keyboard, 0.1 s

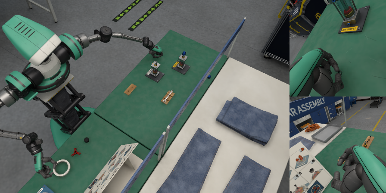R -468 1303 360, 72 67 -18, -25 1 -97, 6, tips 17 32 106, 18 62 108, 7 43 74, -9 40 66, -22 39 59. L 134 1550 1421, 0 100 0, -98 0 -22, 0, tips 17 -35 106, 19 -55 108, 7 -44 65, -10 -42 57, -22 -42 52. Base. Camera 1574, 1 84 55, 100 -2 0

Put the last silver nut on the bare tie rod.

L> a13 r8 q3
